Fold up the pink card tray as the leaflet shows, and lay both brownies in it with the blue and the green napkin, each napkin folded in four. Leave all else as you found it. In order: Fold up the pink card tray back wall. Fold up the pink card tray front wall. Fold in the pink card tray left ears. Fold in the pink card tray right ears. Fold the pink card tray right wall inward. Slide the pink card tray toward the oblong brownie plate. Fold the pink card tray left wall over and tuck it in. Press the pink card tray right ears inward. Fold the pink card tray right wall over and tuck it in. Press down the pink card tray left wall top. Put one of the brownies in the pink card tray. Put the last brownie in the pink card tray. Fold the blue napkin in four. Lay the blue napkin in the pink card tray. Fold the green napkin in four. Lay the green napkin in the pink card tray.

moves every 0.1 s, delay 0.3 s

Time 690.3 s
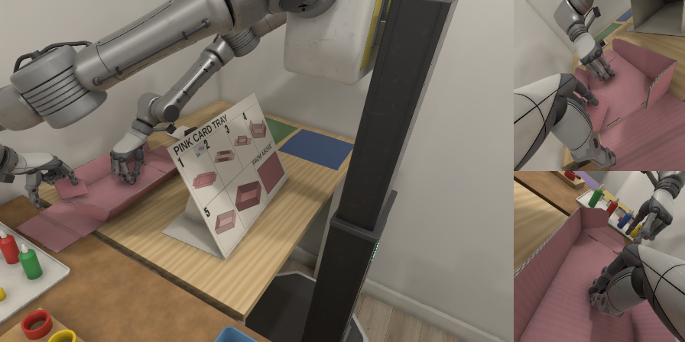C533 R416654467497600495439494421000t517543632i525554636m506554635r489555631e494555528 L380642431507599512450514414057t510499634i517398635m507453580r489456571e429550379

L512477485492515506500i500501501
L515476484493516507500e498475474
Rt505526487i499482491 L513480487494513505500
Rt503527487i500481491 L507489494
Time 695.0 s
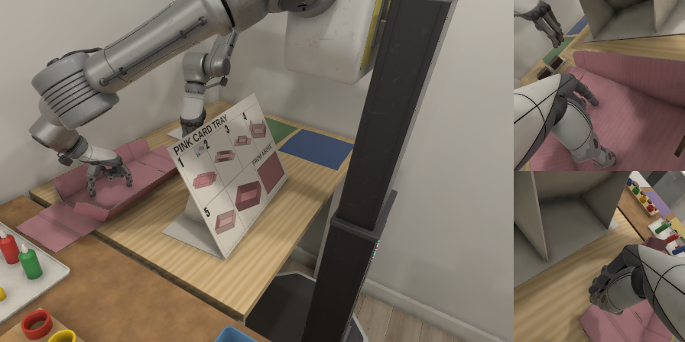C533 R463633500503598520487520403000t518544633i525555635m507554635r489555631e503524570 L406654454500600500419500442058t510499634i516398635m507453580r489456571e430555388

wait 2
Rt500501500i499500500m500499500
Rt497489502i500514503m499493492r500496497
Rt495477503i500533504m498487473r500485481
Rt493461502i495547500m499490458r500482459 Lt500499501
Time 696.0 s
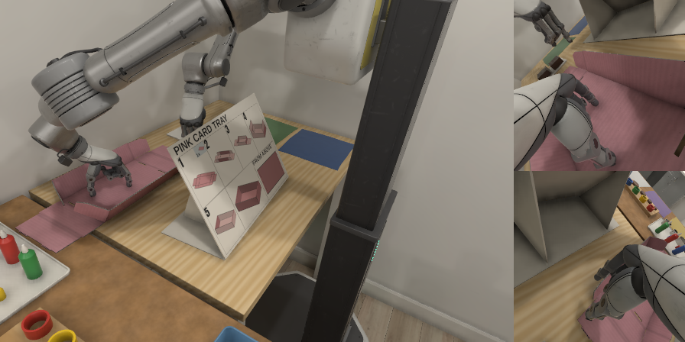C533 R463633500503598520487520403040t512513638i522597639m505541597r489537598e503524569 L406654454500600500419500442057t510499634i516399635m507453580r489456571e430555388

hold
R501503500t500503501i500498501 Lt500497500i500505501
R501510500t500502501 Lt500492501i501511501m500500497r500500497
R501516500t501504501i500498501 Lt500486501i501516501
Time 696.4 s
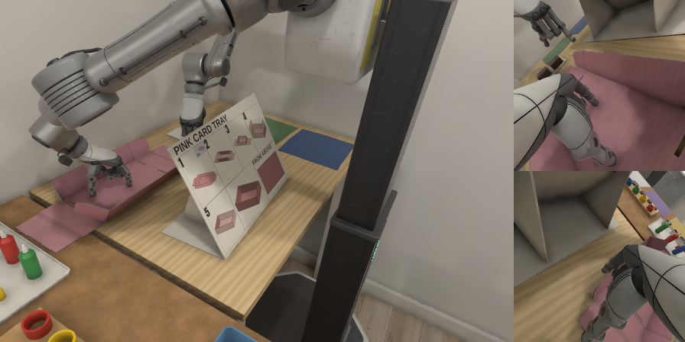C533 R463633500503598520487520403072t509491633i517612634m506546581r489543572e503524569 L406654454500600500419500442057t510499634i516399635m507453580r489456571e430555388

R501517500t500502500i500497501 Lt500485501i501516501m500500496r500500497
R501517500t500509502i500488503m500500498r500500498 L501503499t500487500m500500497r500500497
R501517500t500500499i499499500m500500501r500500499 Lt499492499i500508500m500500497r500500497
R501518500t500501499i499501499m500500501 Lt499497499i500504500m500500497r500500497
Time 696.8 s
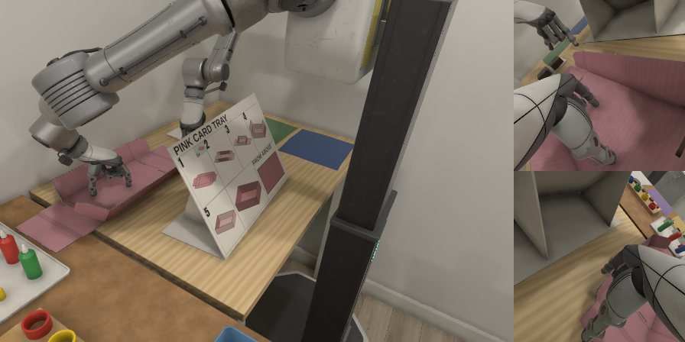C533 R463638500503598520487520403068t509494634i517609635m506547580r489543572e503527568 L406654454500600500419500442052t511496635i516403636m507453577r489456569e430555388

R501518500i500504498r500500501 Lt499500500i500501500m500500497r500499497
R497510504t500503500 Lt499502500i500499500m500500497
R491498510 Lt499504500i500498500m500499499r500499499
R484489514e491483498 Li500497500m500500501r500500501
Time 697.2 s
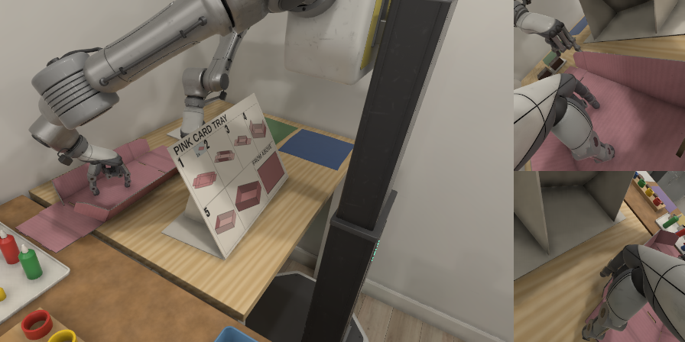C533 R463646500503598520487520403061t510497634i516602637m506547580r489543571e503533566 L406654454500600500419500442046t512491634i516405636m507453573r489456565e430555388

R481486512499501501500t500505500i500503499m500500499r500500499e491484498 Lt499505500i500496500m500500503r500500503
R480487507498503501500t500516501i500492501m500500497r500500497 Lt499506500m500500504r500501503
R480489503497504501500t501527499i500478501m500500496r500500497 Lm500500504r500501503
R481491500495504500500t501531497i501473500r500500497 Li500496499r500501503
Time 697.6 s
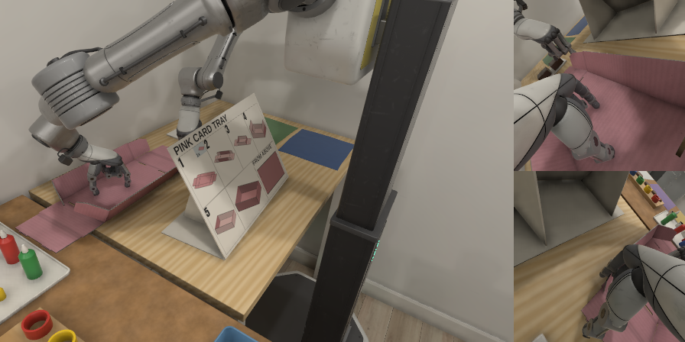C533 R459646503503598520487520403058t510500634i517601637m506547580r489543571e501531565 L406654454500600500419500442046t512491634i516405636m507453572r489455564e430555388

R482493497494505501500t500521496i501481496m500500497r500500497 Lm500500502
R484495494493505502500t497505499i500499498m500500497r500500497 Lm500500502
R486497491492505502500t496493501i500509498m500500497r500500497 Lr500500501
R488499489491505502500t494467501i498531499m500501504r500500505 Lt499503499i500497500
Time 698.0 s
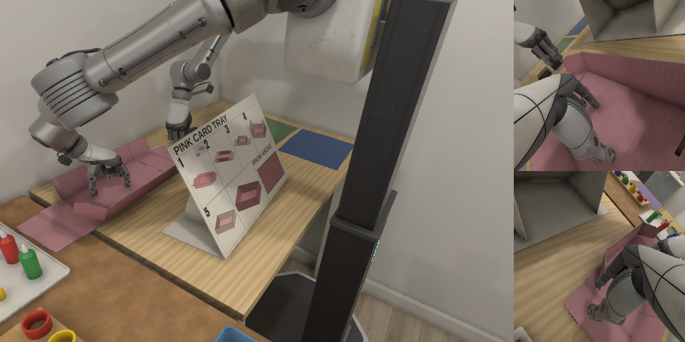C533 R449641505503599514482514403013t515530633i518571639m506547576r489543568e500529565 L406654454500600500419500442051t511495635i516403636m507453576r489456568e430555388

R490501487490505503500i498528499m500502504
R492503486490505503500m500500506 Lm500500501r500500501
R494503486491505503500m500499503
R497504485492505503500t500498500r500500501
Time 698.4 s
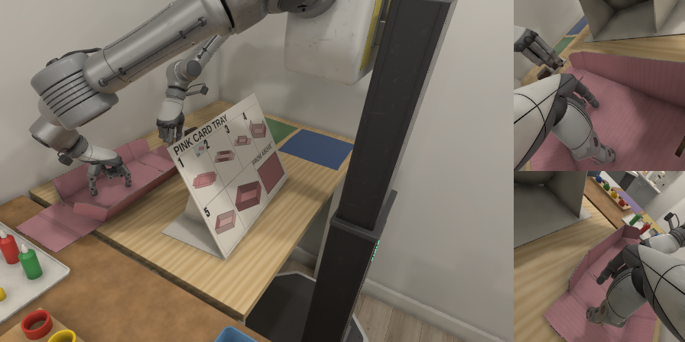C533 R444640501501600504475504403028t514521634i517582637m507547575r490543566e502534564 L406654454500600500419500442051t511495634i516402635m507453578r489456569e430555388

R498504486492505503500e507517496
R500504487494504503500
R501503490496503502500
R502502493497502501500
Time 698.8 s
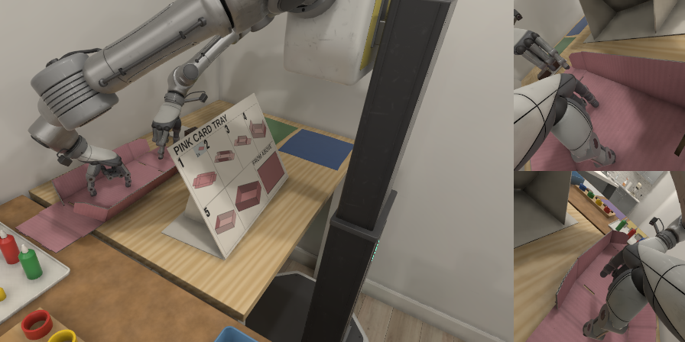C533 R440642493497599489467489406057t510501633i516601636m507547580r489543571e506542563 L406654454500600500419500442054t511497634i516402635m507453579r489456570e430555388

hold
R501499499
hold
R503497502502502500500
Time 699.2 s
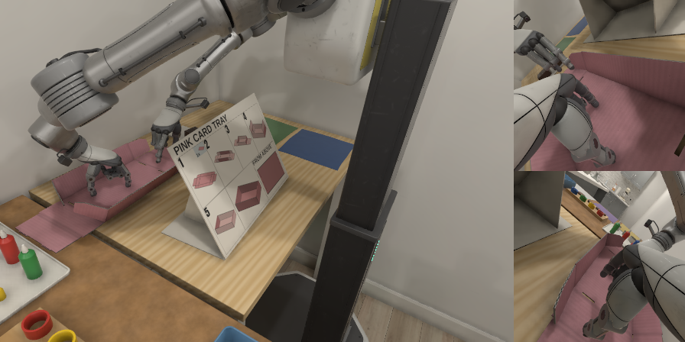C533 R440643489494598483464482408057t510501633i516601636m507547580r489543572e507546562 L406654454500600500419501442054t511497634i516402635m507453579r489456570e430555388

R505493508505507499500e485470504
R507488511505509497500e485463506
R510487509504509497500e505487513
R512488507504509497500e527516520
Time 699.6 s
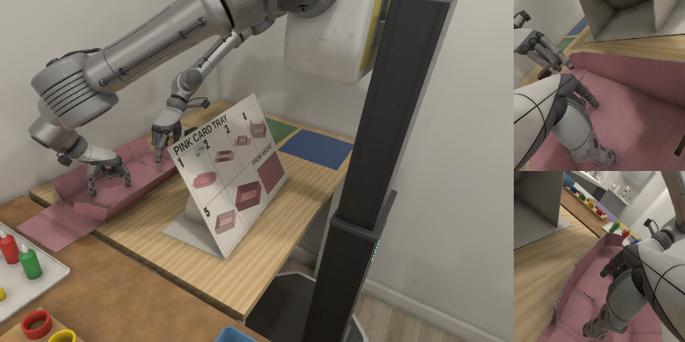C533 R440643490494599486462484409057t510501633i516601636m507547580r489543572e507545563 L406654454500600500419501442054t511497634i516402635m507453579r489456570e430555388

R508488514505511497500e531521519
R499486526507513496500e521508515
R493484531507514495500e511497511
R492485532507515495500e506492510
